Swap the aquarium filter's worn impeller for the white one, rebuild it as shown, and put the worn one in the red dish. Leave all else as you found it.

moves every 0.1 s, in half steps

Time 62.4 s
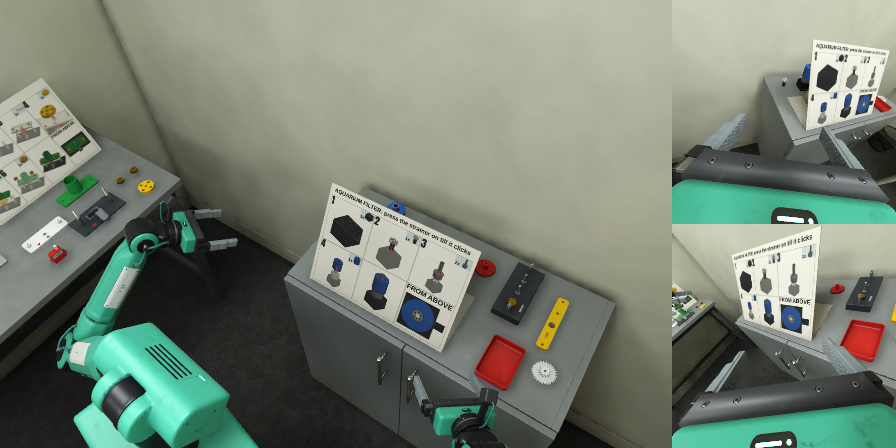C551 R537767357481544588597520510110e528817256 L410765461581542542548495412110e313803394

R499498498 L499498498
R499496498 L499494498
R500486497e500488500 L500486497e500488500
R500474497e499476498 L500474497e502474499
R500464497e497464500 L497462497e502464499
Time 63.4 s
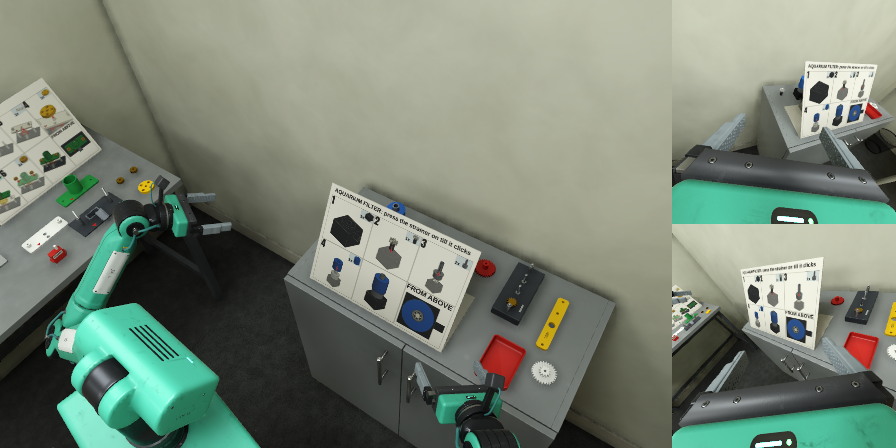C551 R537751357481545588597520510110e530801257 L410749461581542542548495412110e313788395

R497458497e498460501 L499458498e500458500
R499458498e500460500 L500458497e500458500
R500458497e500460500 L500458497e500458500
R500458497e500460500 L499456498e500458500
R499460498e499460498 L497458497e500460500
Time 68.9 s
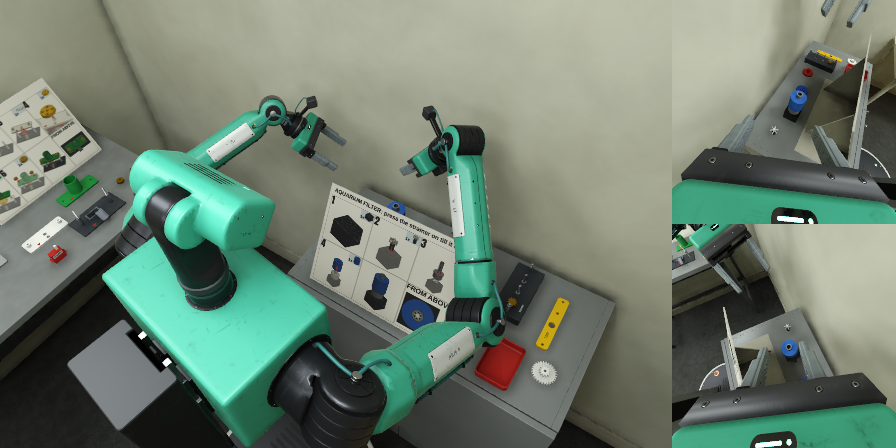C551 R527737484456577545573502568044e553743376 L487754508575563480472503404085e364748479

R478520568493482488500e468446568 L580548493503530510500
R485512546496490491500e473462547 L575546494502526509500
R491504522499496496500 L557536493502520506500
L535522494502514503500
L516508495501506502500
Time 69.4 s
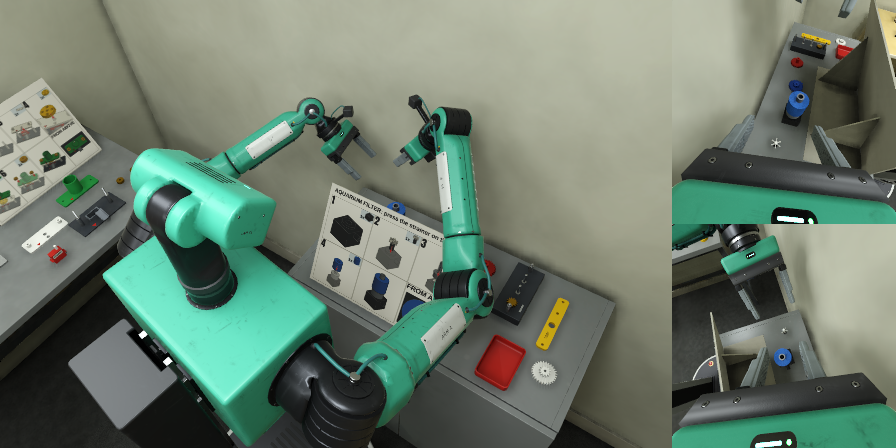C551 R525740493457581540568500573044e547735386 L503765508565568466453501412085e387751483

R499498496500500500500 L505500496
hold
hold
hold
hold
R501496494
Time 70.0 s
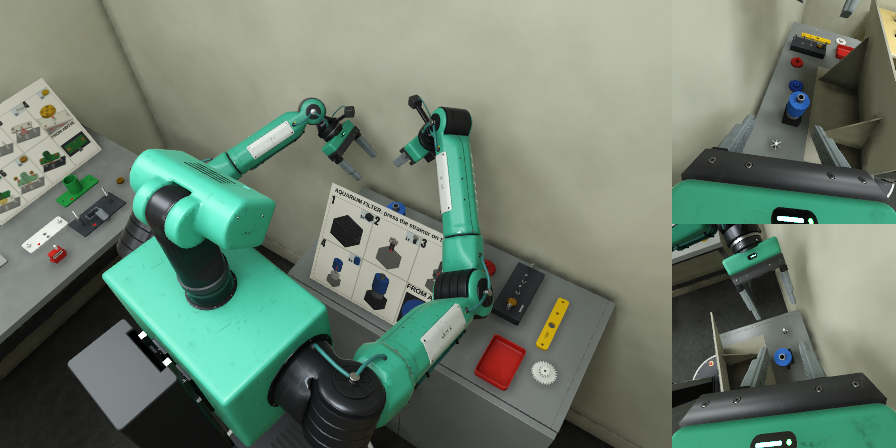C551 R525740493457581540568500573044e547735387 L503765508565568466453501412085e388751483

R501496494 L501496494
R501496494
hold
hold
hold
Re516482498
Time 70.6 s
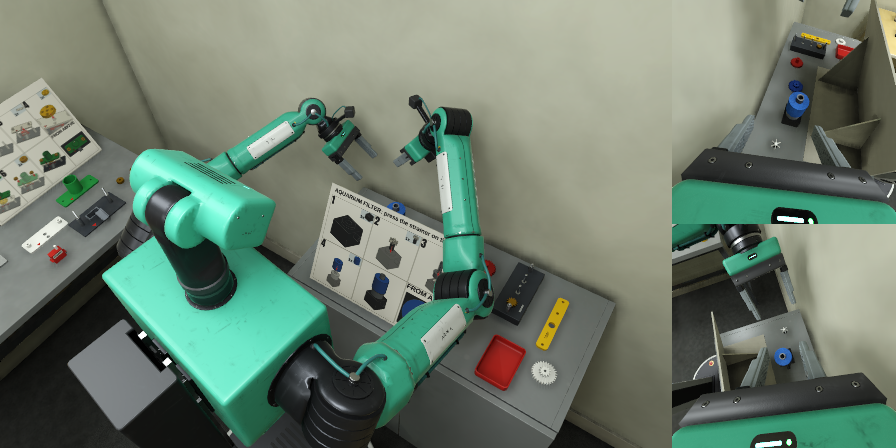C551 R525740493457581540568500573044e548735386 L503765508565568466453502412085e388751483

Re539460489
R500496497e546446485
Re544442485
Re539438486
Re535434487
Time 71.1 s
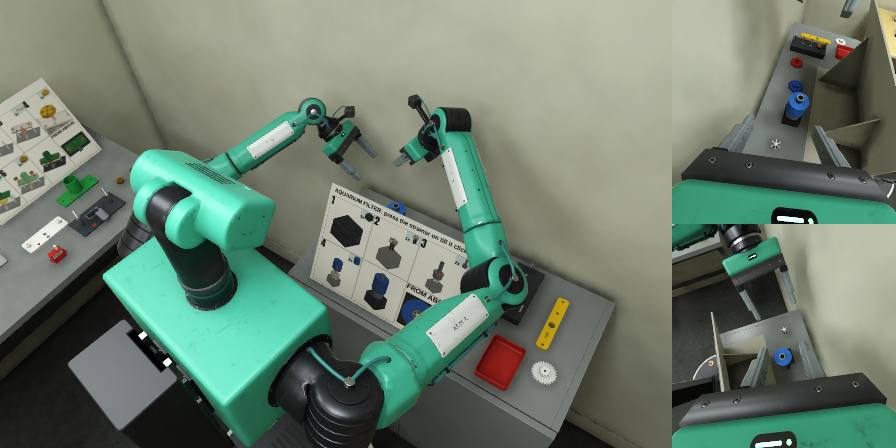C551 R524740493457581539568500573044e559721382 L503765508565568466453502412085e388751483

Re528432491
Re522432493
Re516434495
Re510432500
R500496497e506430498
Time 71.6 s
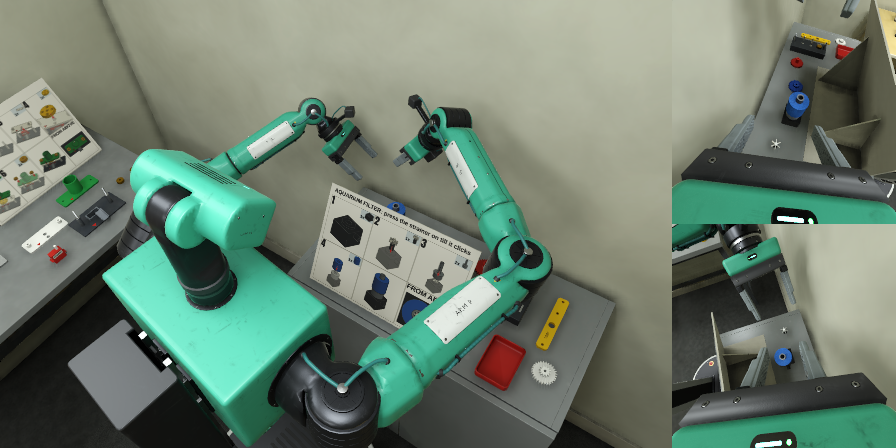C551 R525740493457581539568500573044e566702379 L503765508565568466453501412085e388751483

Re501432502 Le506500501
R499496496e495436506
Re491434504
Re488444507
Re489468508
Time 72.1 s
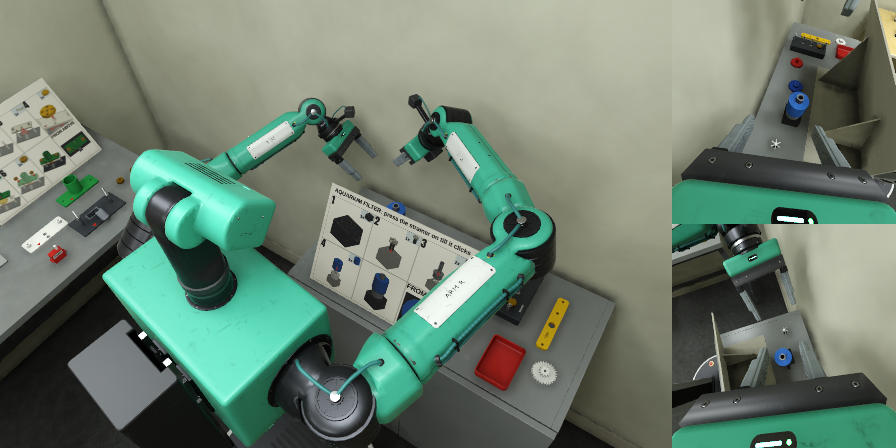C551 R525740493457581540568500573044e565683379 L503765508565568466453501412085e388751483

hold
hold
hold
R500510493502498499500 L500510493500502500500
R499526486500496497500 L499526486501506502500
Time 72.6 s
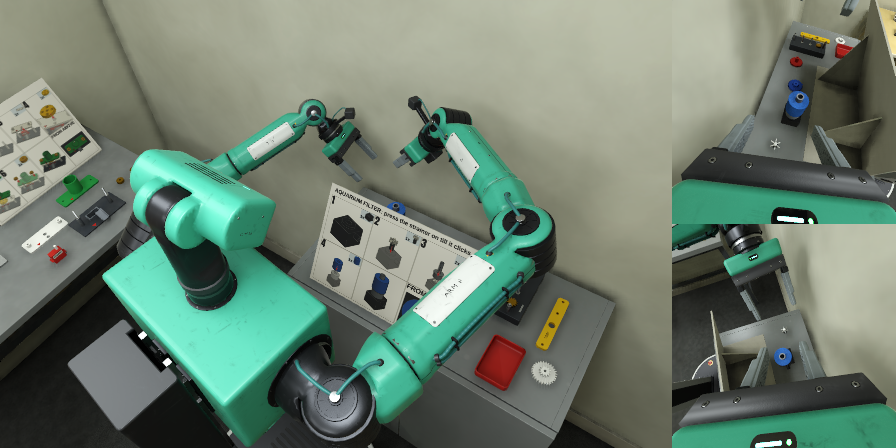C551 R525742492457581539567500574044e565682379 L503767507565568465452501412085e388751483

R499552478498492497500 L499552478500510503500
R498574474498490497500 L498572474500512503500
R495586474498492497500 L501586474500512503500
R493584480498494497500 L504586475500510503500
R488578491498494497500e488542517 L511578474501508502500
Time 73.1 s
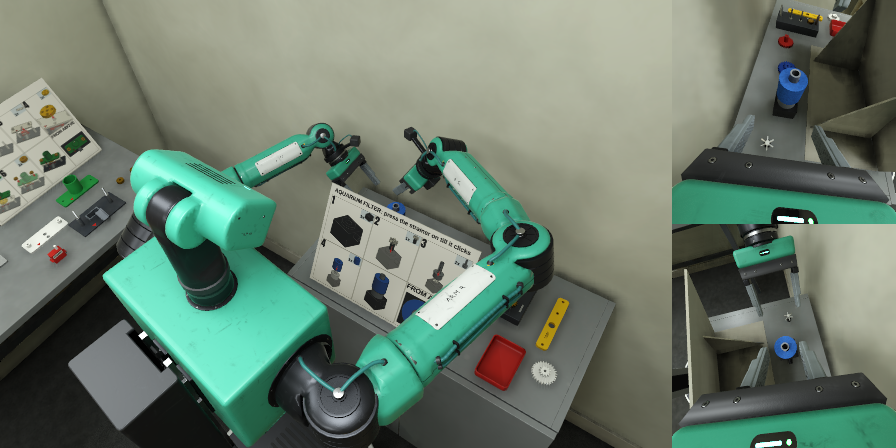C551 R524763487457584534562500579044e567692379 L504788501559569459443500418085e389757479

R483570500e479540523 L518566477
R486548505e483532520 L514546482
R492528503 L512526486
R496512498 L507510492
R499500498
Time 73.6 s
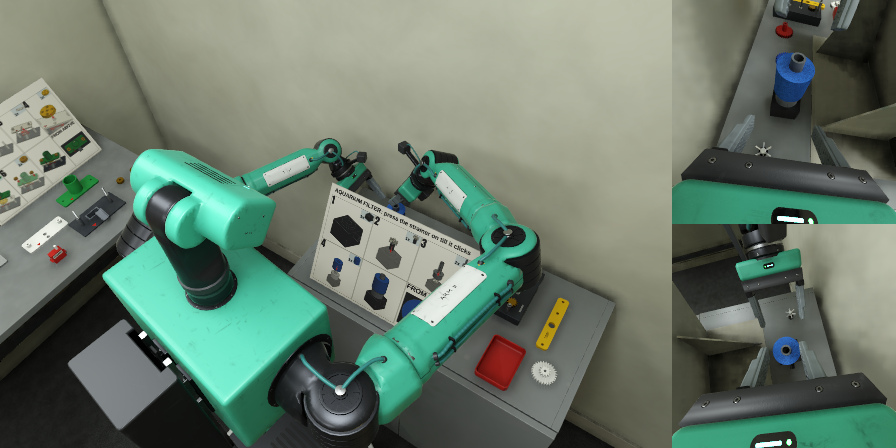C551 R521773488457584533561500579044e564698383 L507798498559569458442500419085e393761476

hold
hold
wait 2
R500502497 L505504494
R499510498 L512510489
R496520498 L520522480
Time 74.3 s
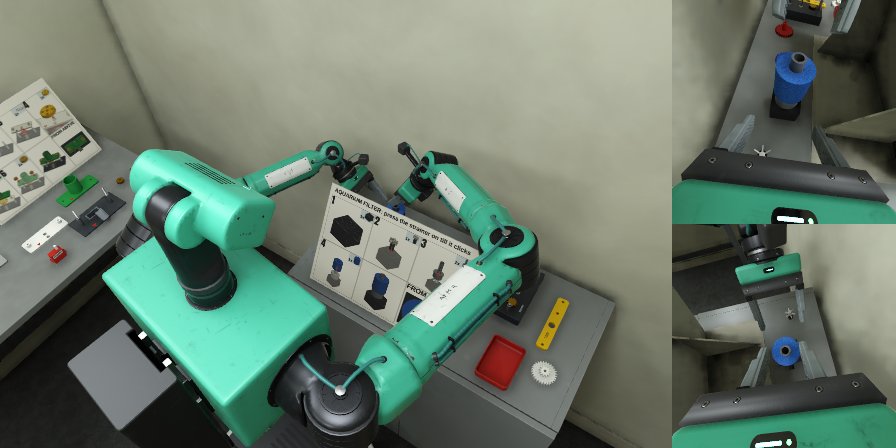C551 R521775489457584533561500579044e563699383 L509799496559569458442500419085e394761476

R494526499 L527532475500502500500
R496528501 L528536474
R496528501 L529532476
R498526497 L525528479e531516485
R499520496 L521522482
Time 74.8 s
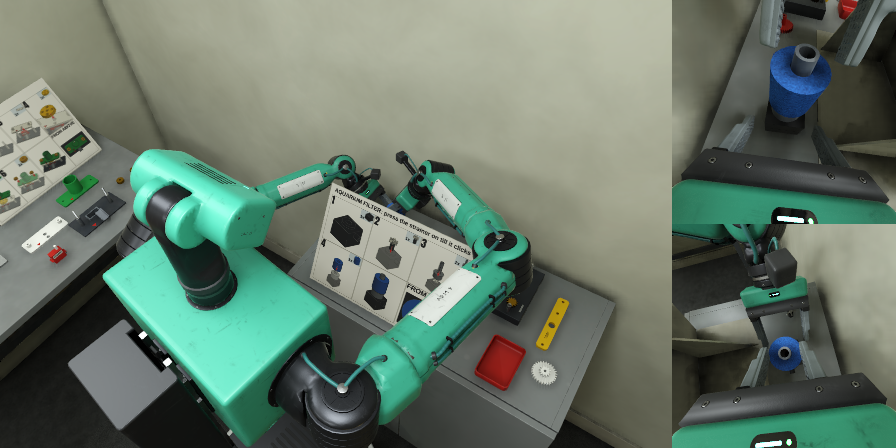C551 R520783489457584533561500579044e561704385 L516809491558569457441500419085e401765472

R500512497 L515516486
R500508497 L510508490
L504504495
hold
L499498496
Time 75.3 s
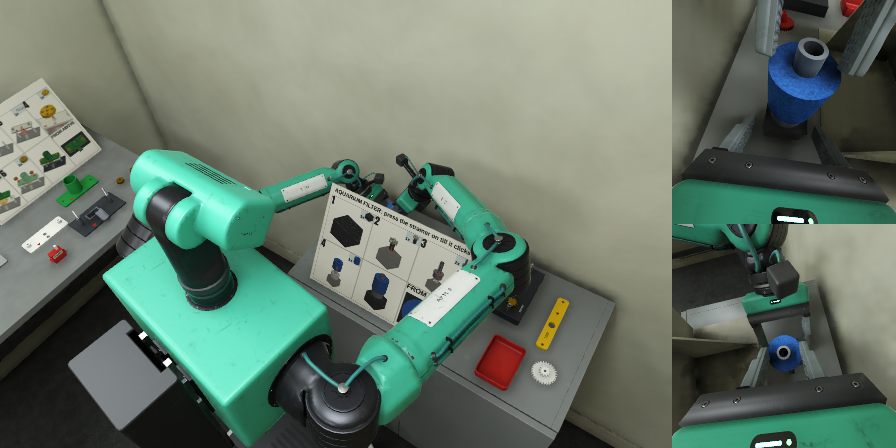C551 R520785489457584533561500579044e561706385 L518811489558569458441500419085e403766471

R499498498500500500460 L499498496500500500460
R499498498500500500460 L500498497500500500460
R499498496500500500461 L500498497500500500460
L500496497500500500460
R499496496 L500496497500500500490
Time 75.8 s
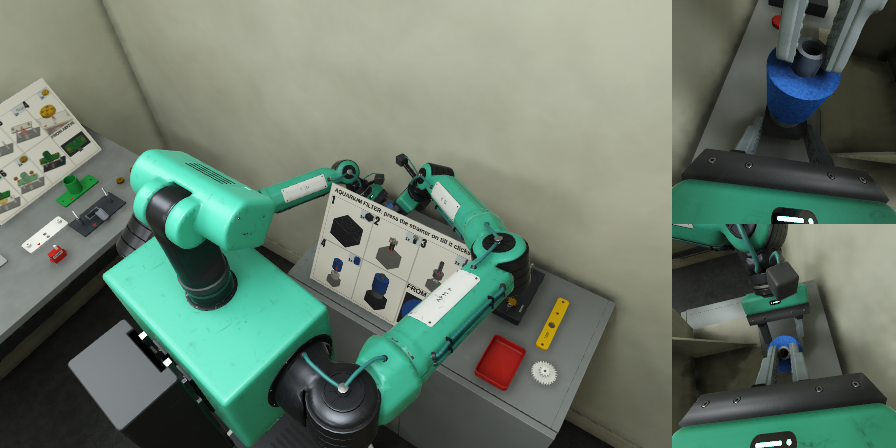C551 R520785489457584533561500579018e561706385 L518811489558569458441500419058e403766471

R500490497 L499496498500500500490
R500480497 L499496498500500500490
R499464496
R501456494
R507450492
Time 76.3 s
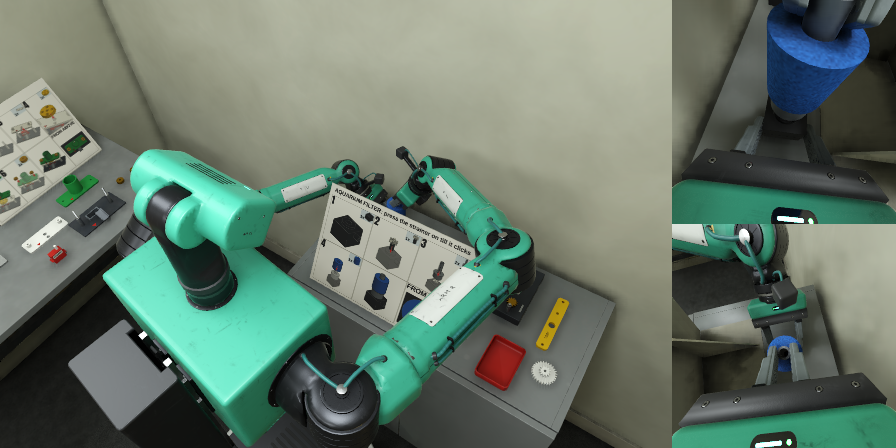C551 R520778489457584533561500579018e562702384 L518811489558569458441500419058e403766471

R516450488 L500496497500500500522
R536448478
R555452467
R569452459e537478455 L499492498502500503500
R574456452e536478451 L497484500506500508500e508494504
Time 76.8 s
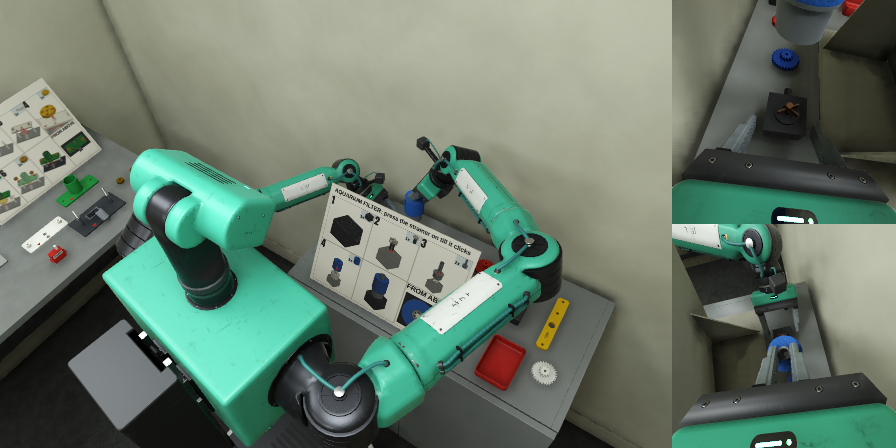C551 R532766483457584533561500579018e570694375 L518810489558570458441500419080e403766471

R577460446e535484447 L496464501511500514500e507482520
R574464442e534492442 L498448497513504518500
R572466442e532492442 L508438491507514510500
R566470444e525488449 L520440480500522500470
R548478457 L523454481496522495500
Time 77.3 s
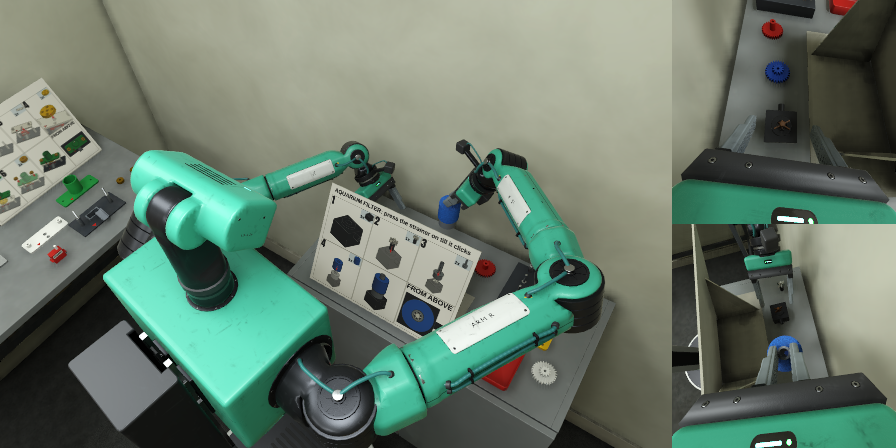C551 R554756467457584534561500579018e579689358 L521796487547577457432500426070e407760477

R528486474 L516474485496516495500
R512492489 L507486492498508497500
hold
hold
hold
hold
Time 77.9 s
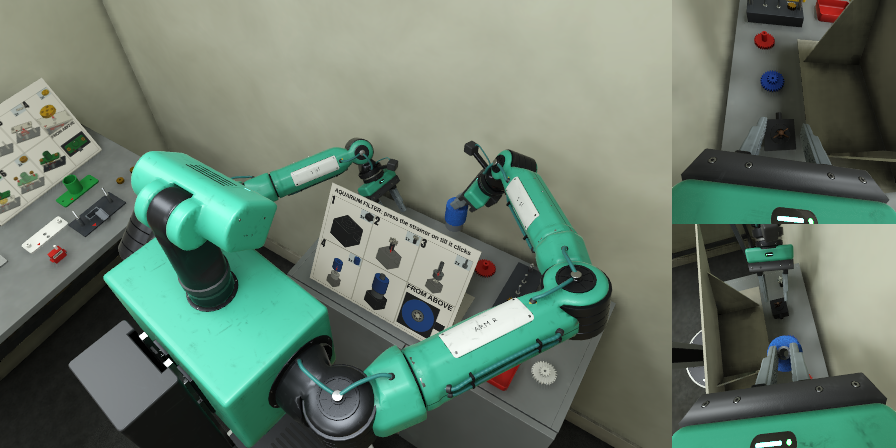C551 R556755465457584533561500579018e581688355 L522794486546576453429500430050e411759477

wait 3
R496498498 L497500500
hold
hold
L499498498
hold
hold
L497504500500496500500
L494510502500490500500
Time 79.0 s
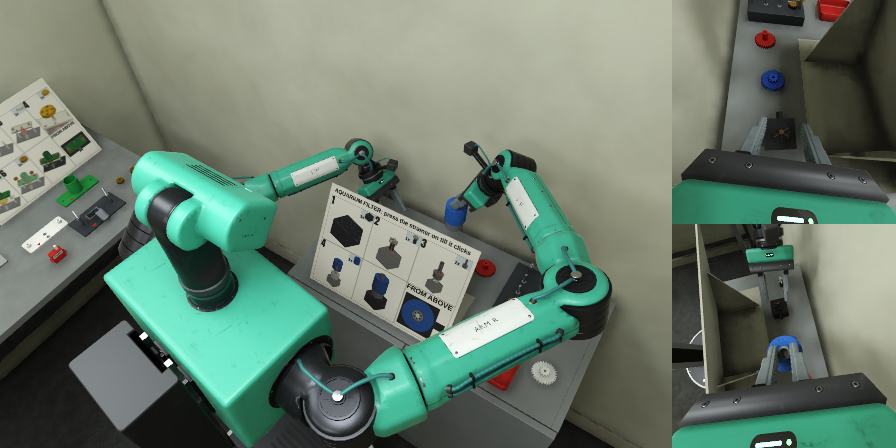C551 R556755465457584533561500579018e581688355 L522795486546576454429500429050e410759477

L494518505500484500500
L494526505500482500500
L492530503500486500500
L496526501
R499498498 L497518500500498500500
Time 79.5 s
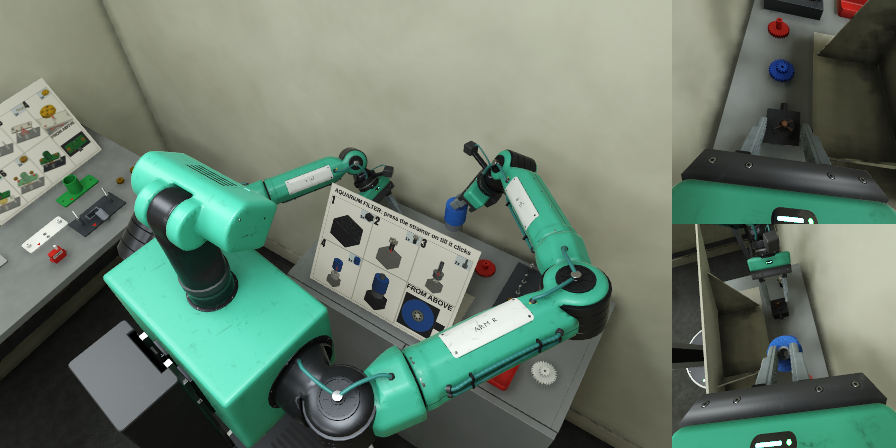C551 R556755465457584533561500579018e581688355 L521802488552576460439500421050e406762475

L499510498
hold
hold
L499498498500500500460
L499498498500500500460
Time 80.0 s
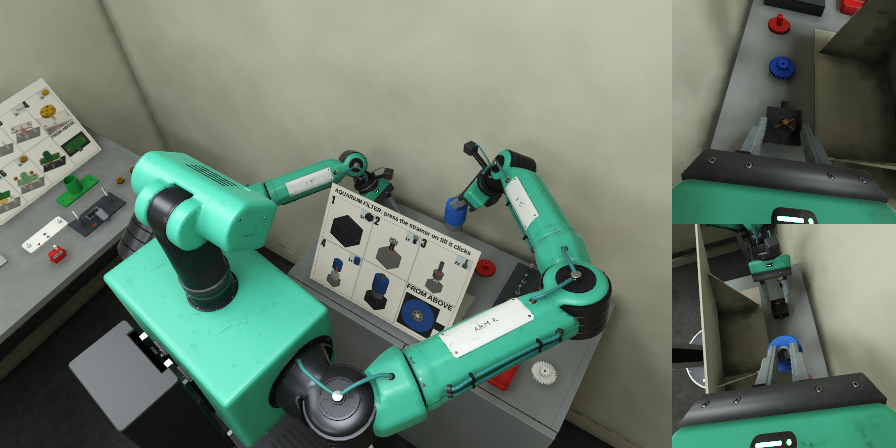C551 R556755465457584533561500579018e581689355 L521804488552576460439500421050e406763474

L499498498500500500460
L499498498500500500490
L499496498500500500490
L499488498500500500490
L499476498
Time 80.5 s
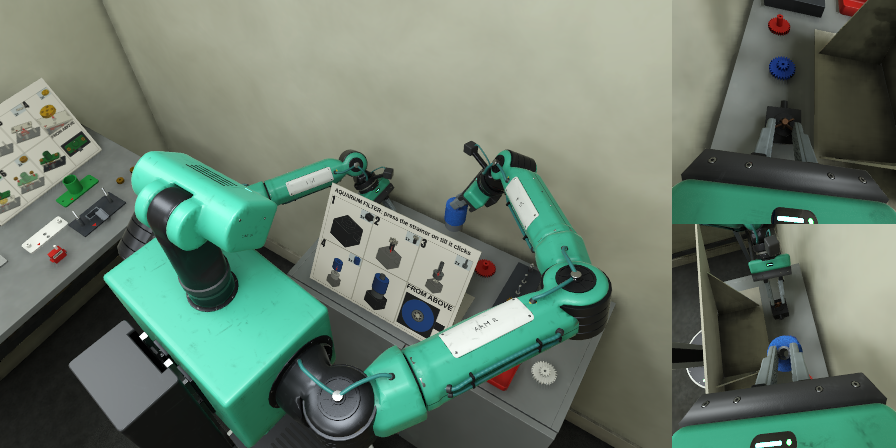C551 R556755465457584533561500579018e581689355 L521803488552576460439499421025e406763475

L499456498
L499438498500498500500
L494422502500496500500
L489412508500494500500
L487402512500490500500e493472518
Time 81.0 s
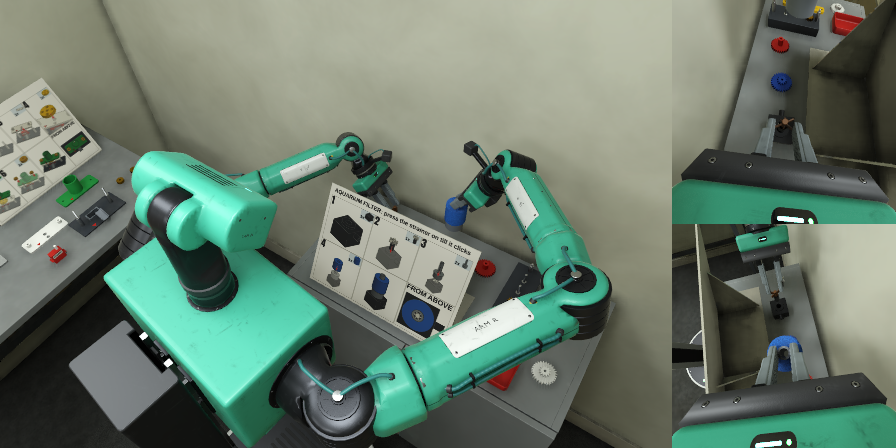C551 R556755465457584533561500579018e581689355 L520785489553576461441500419025e403757479

L484396509500488500500e493472518
L487394502500486500500e495470521
L493396490500486500500e503472520
L502398476500486500500
L510406460500486500500
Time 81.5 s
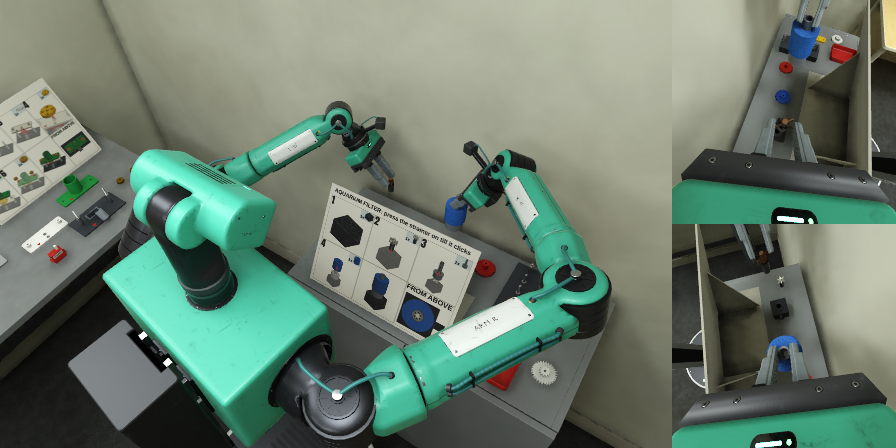C551 R556755465457584533561500579018e581688355 L517757488557576469453500412025e402749485

L520416440500486500500
L528430427500486500500
L534444418500486500500
L536456411500488500500e560500490
L538468407500490500500e565504484
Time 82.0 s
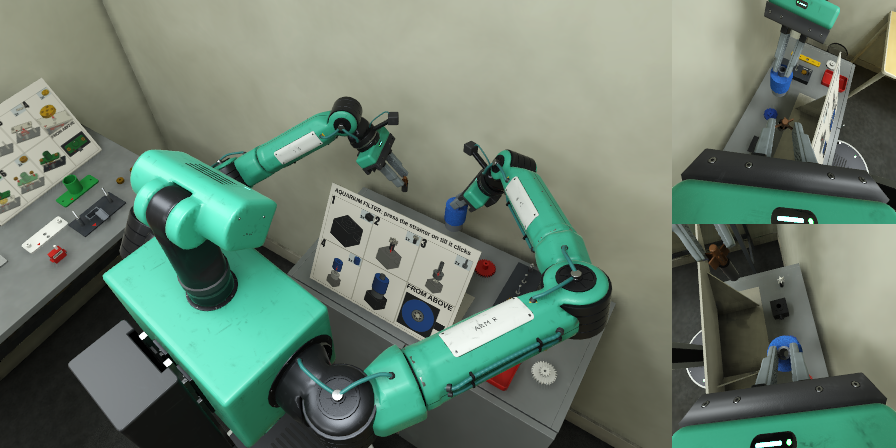C551 R556755465457584533561500579018e581688355 L525739468561576477465499406025e413746485

L541476405502490499500e569504482
L543484403502490499500e572502476
L543488403500490500500e574502472
L545494402500490500500e575504467
L545502402500490500500e573506461
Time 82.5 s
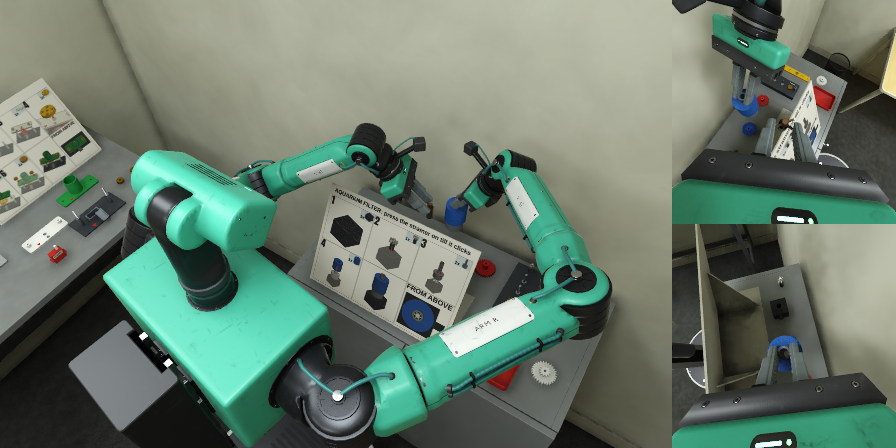C551 R556755465457584533561500579018e581688355 L538735442563576483474500403025e433747479

L543508403502492499500e569506456
L543512406502492499500e567508453
L543518406500490500500
L544524408500490500500
L545530409502490499500
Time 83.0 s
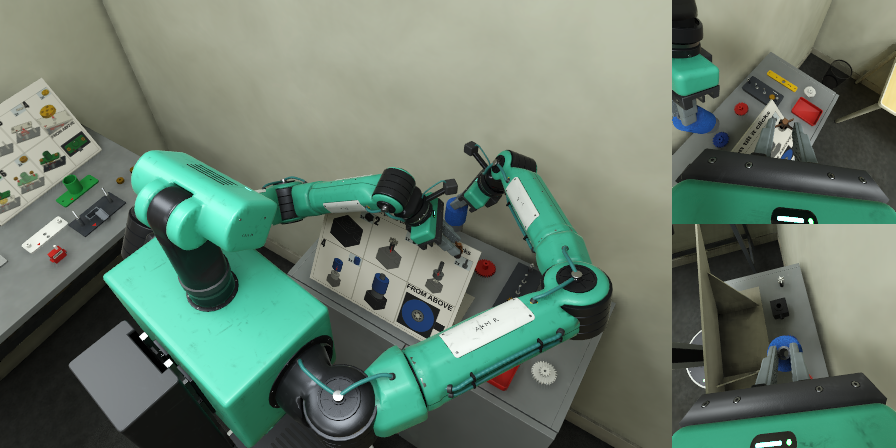C551 R556755465457584533561500579018e581688355 L551740416564576489483500401025e452749465

L542536412502490499500
L540542416500490500500
L540550420499488498500
L538560427500488497500e532500459
L535568437502488499500e534472485
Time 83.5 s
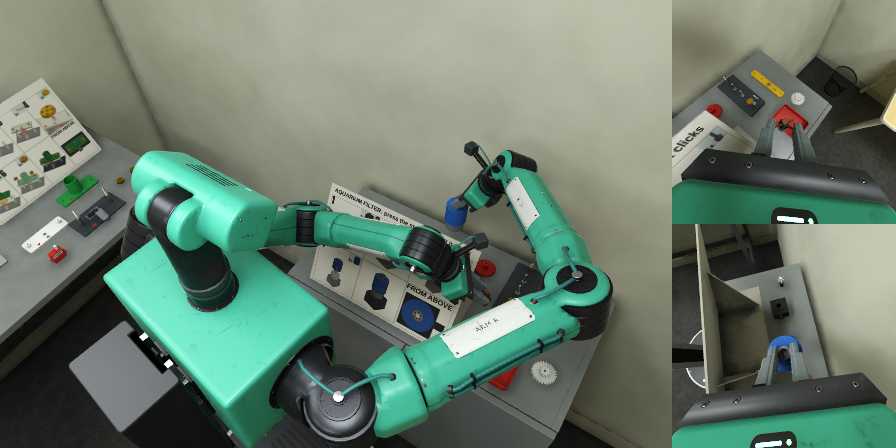C551 R556755465457584533561500579018e581688355 L563753393565576496494500400025e464751450

L532576449500488500500e533460498
L529584459499486498500e532460496
L523588471499486498500e527466493
L517586480500488500500e519490481
L512568489500490500500e511500482
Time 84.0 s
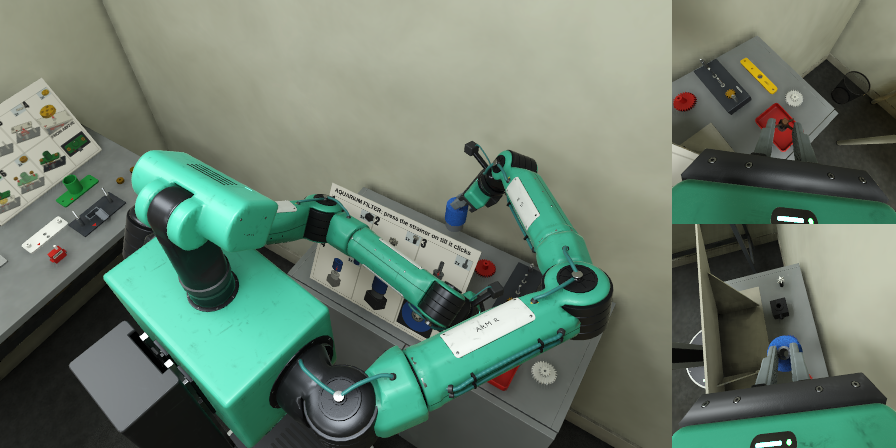C551 R556755465457584533561500579018e581688355 L572777381565576504506500400025e472743447

L505542494499494498500e510492493
L500518500e507488502
hold
hold
hold
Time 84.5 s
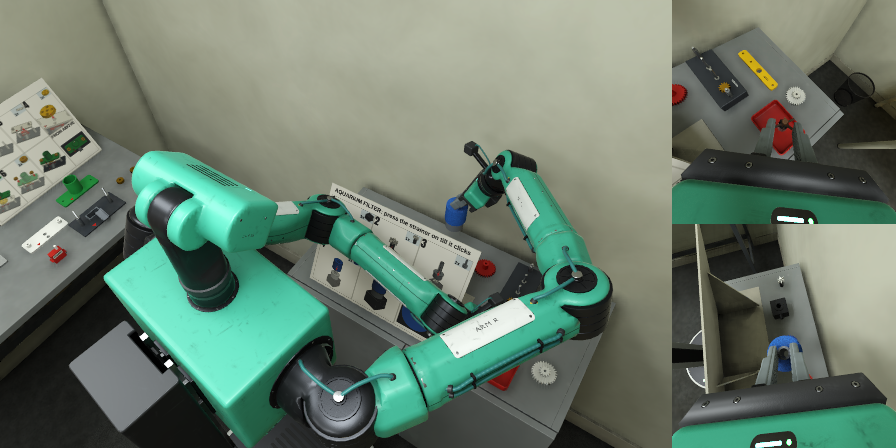C551 R556755465457584533561500579018e581688355 L573783380565576505509500400025e474742446

hold
hold
hold
L496496501
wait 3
L499512498
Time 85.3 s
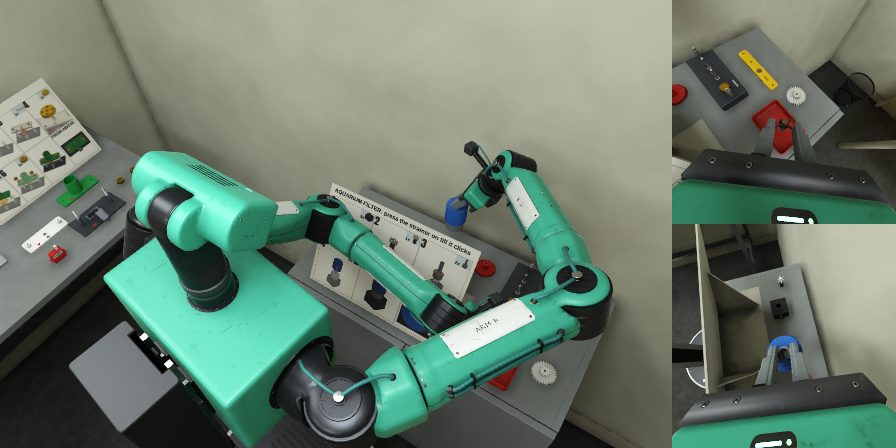C551 R556755465457584533561500579018e581688355 L573783380565576505509500400025e473742446

L500530493
L500554487
L502570483
L502570483
L500560487
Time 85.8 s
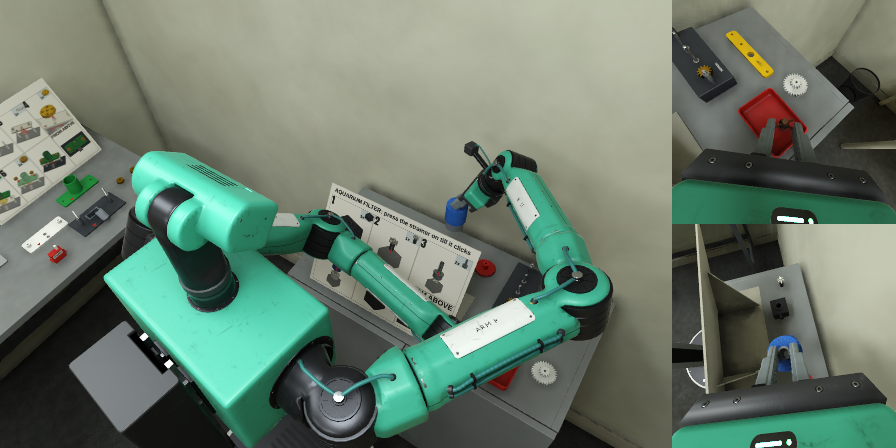C551 R556755465457584533561500579018e581688355 L574800377565576505509500400025e472748440

L499546496
L497532500
L496520501
L496512498
L497504500
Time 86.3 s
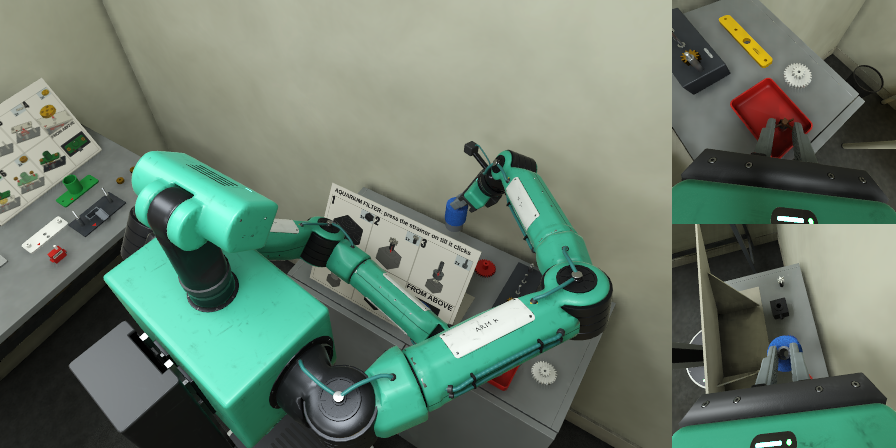C551 R556755465457584533561500579018e581688355 L574807376565576505509499400025e471752437

hold
hold
L497498500501500502522
hold
hold
hold
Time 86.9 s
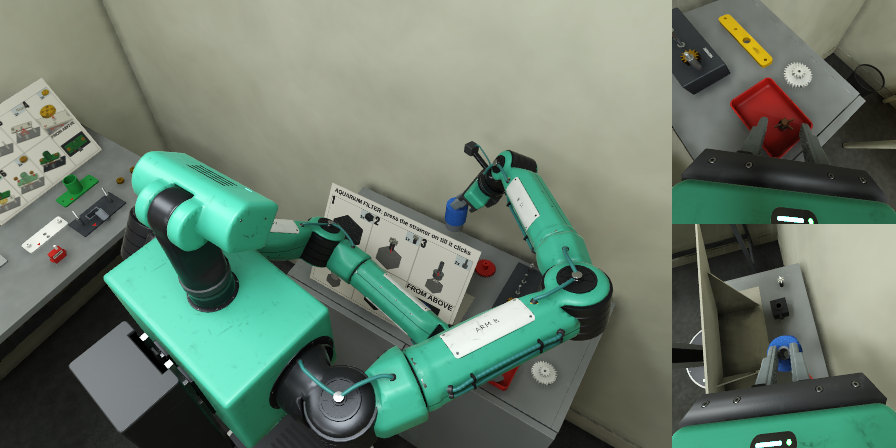C551 R556755465457584533561500579018e581688355 L574807376565576506509500400047e471752437

L497490500
L497478500
L497458502
L495434504
L493414508500504500500e511460532
